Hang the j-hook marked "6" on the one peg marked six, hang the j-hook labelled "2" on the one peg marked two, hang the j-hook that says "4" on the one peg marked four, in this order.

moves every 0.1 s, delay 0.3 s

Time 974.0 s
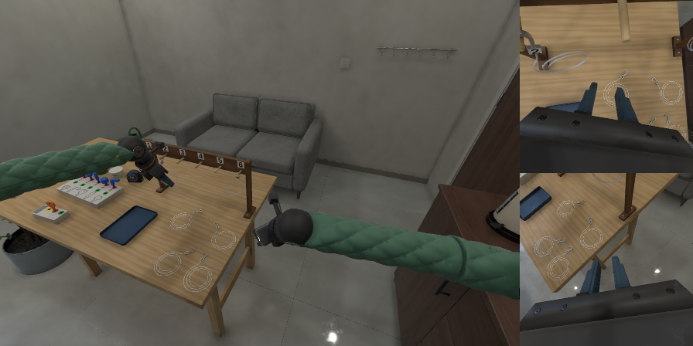C533 R499642380462572558584500555022e640605309 L410644443533588533571500429033e326571319

R500498499 L529538503504517493500
L526535508504516493500
L521529509503514494500
L517522508502511496500
L511512506502507498500
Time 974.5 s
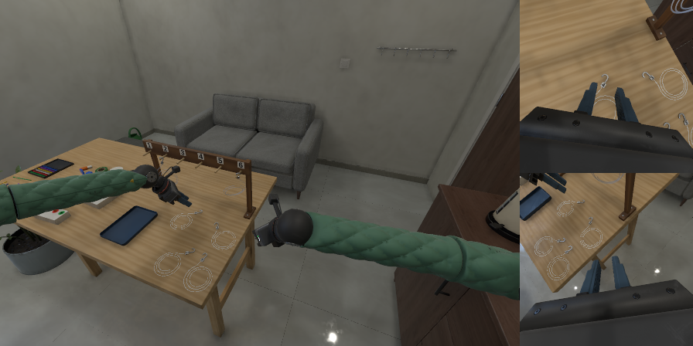C533 R499643380462572558584500554022e639605309 L424665441552581528548500412033e330580324

L506507503501504499500
L503502501501502499500
hold
hold
hold
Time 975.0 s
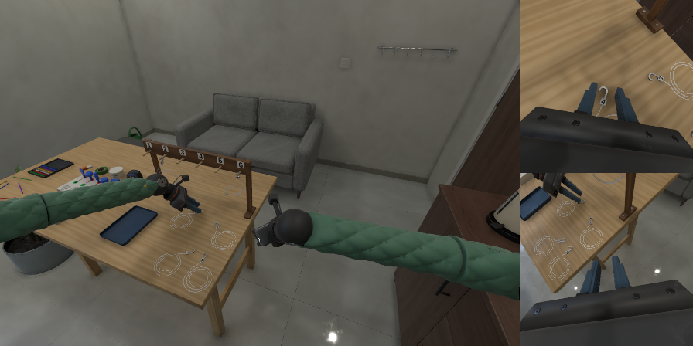C533 R499642380462572558584500554022e639605309 L432676445562576520531500405033e338590330

hold
L502500501
L503503502
L503505502
L503507501
L502505500
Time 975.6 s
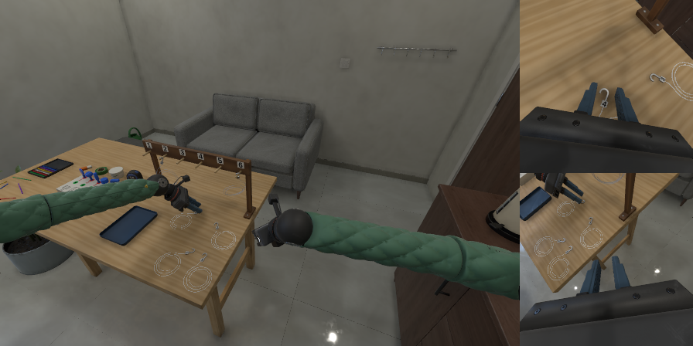C533 R498642380462572558584500554022e639605309 L433677446562576520531500405033e339592331

L501502499
hold
L500499499500500500467
hold
hold
hold
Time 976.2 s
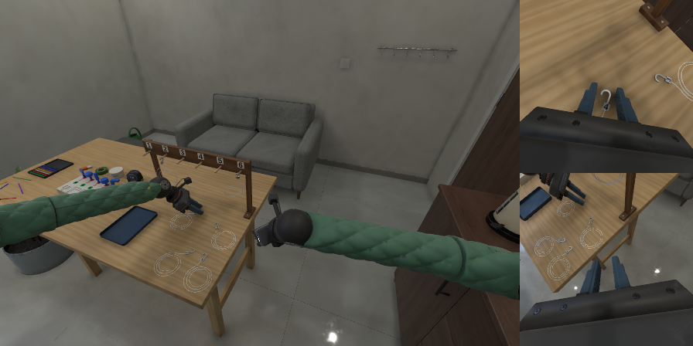C533 R498642380462572558584500554022e639605309 L433680447562575520531500405033e340593332

L501498498
L501495498
L501490498500499499500
L500479497502497496500e497495499
L500469495503494493500
L501462493504492490500
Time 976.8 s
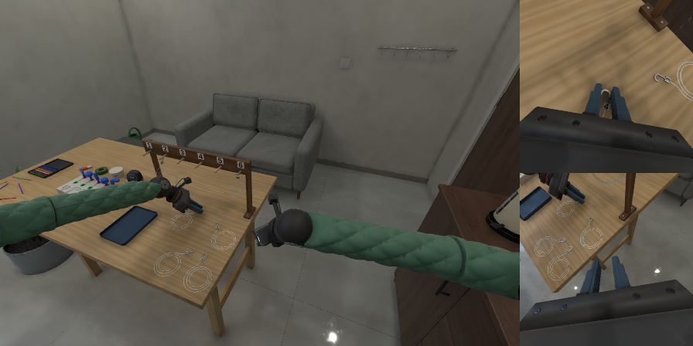C533 R498642380462572558584500554022e639605309 L433679447562575520531500405018e340593332

L501463492505491489500
L501472494505493491500
L501482497503495493500
L501491498
L501496499
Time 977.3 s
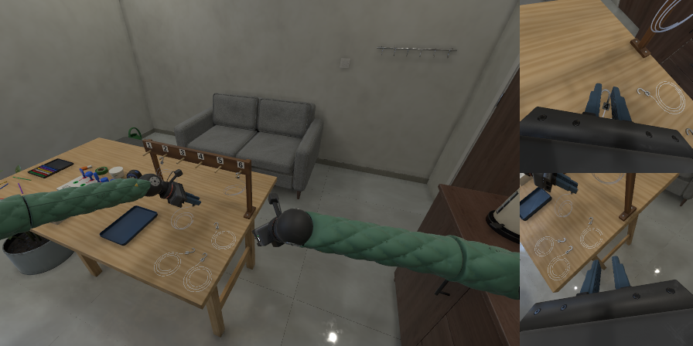C533 R499642380462572558584500554022e639605310 L433662444570563535544501410018e331586323

hold
hold
hold
L501496499501499499500
L501495499
L501492498502497497500
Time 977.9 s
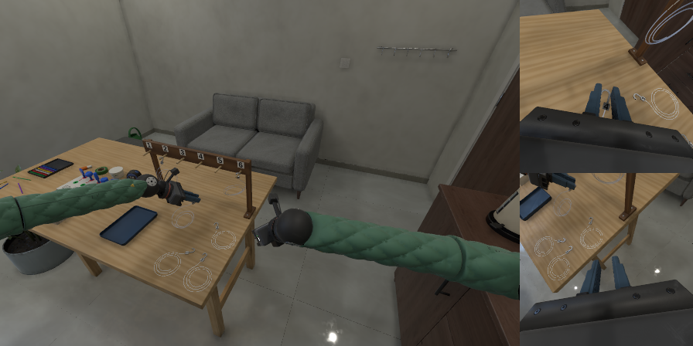C533 R498642380462572558584500555022e639605309 L433661444571560536546500411018e330586322

L501487498504494494500
L501482498506492492500
L501479498507491491500
L502476497508490489500
L501475497509489489500
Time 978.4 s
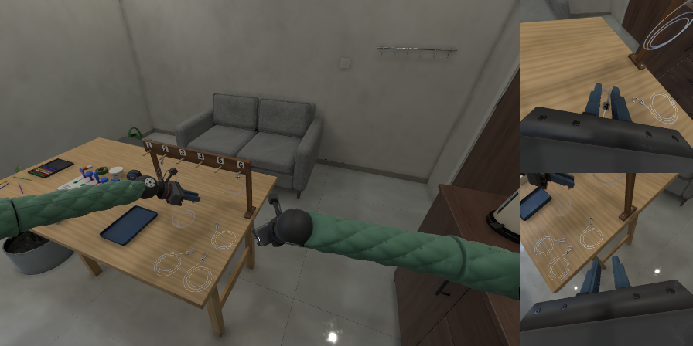C533 R499642380462572558584500554022e639605309 L433658444572555542550500414018e329585319

L500478497508490491500
L501482497506492493500
L501485497506493493500
R501499499 L501485498506493494500
L500484497507493494500
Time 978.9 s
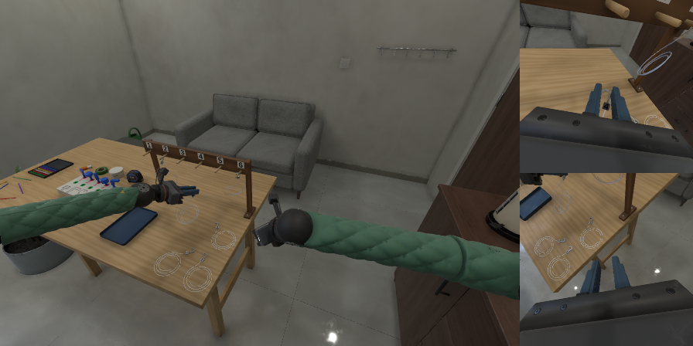C533 R499642380462572558584500554022e639605310 L433646443570534563566501425018e324588310

L500482497507493494500
L500483496507493493500
L500479497510491493500
L500476497512488492500
L500474497513487491500e528570477
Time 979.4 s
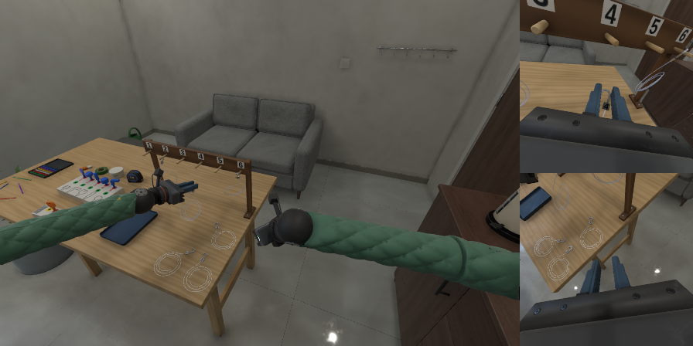C533 R499642380462572558584500555022e639605309 L433639442565520573574501433018e324599303

L501474498513488492500e536573479
L502476499513489493500e541571483
L503478500512490494500e543563489
L503482500509492495500e540551493
L503486499507494496500e534538497
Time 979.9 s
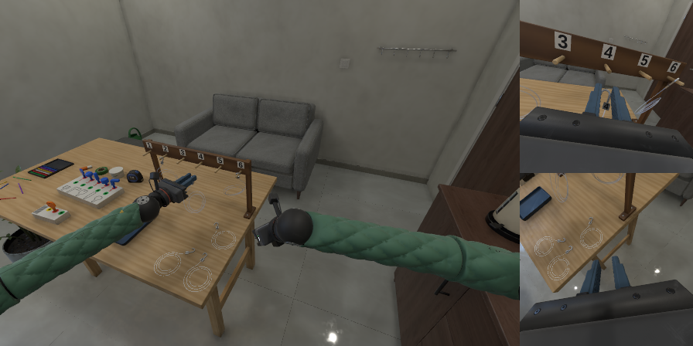C533 R499642380462572558584500555022e639605310 L433627442551496586586501449018e333627291

L503490499505496498500e525525500
L502493499503498499500e517517502
R500498499 Le511509503
hold
hold
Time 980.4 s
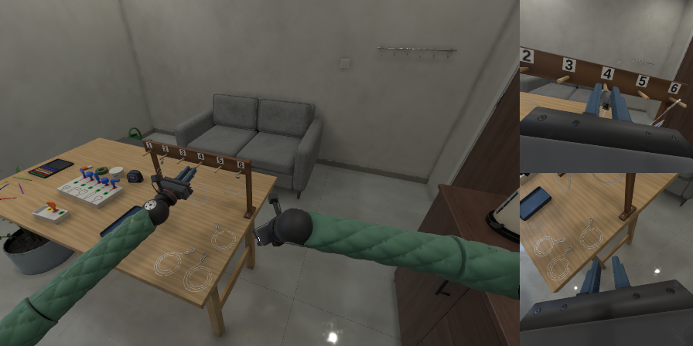C533 R499642380462572558584500554022e639605310 L433620442538479590592500462018e348649285

hold
hold
hold
L503498502
L505497505
L506498508
